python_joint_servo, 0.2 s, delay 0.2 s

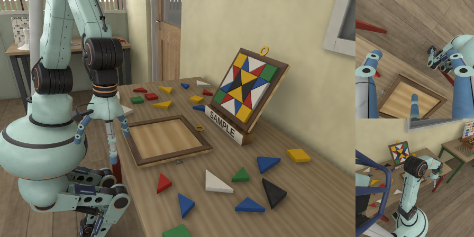R joints 79 12 112 8 55 -173, 62 -415 927, -8 0 -100, 1 100 0, 142, tips 0 -82 147, 71 41 147, -71 41 147. Torso joints 155. Base. Camera -37 -1027 1323, 41 78 -47, 89 -46 2
arm.servo_j([1.374, 0.209, 1.955, 0.137, 0.958, -3.014])
arm.gripper.move(0.142)
arm.move_thumb(0.000, -0.082, 0.147)
arm.move_index(0.071, 0.041, 0.147)
arm.move_middle(-0.071, 0.041, 0.147)
torso.move(0.155)
base.move(0.000, 0.000, 0.000)

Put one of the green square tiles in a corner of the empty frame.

arm.servo_j([1.378, 0.207, 1.959, 0.138, 0.956, -3.020])
base.move(0.069, -0.022, -0.070)
